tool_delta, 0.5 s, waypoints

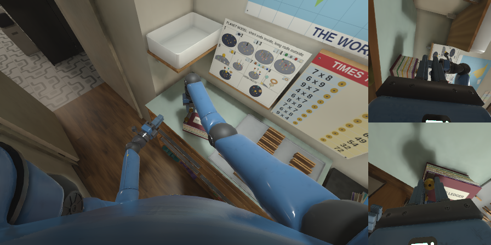R 40 727 537, 0 100 -1, 100 0 7, 27. L -133 718 470, 56 0 83, -1 -100 0, 13. Base. Camera 857, 0 85 52, 100 0 0

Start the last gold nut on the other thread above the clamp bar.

R500500513500500500474 L500500500 B500500500
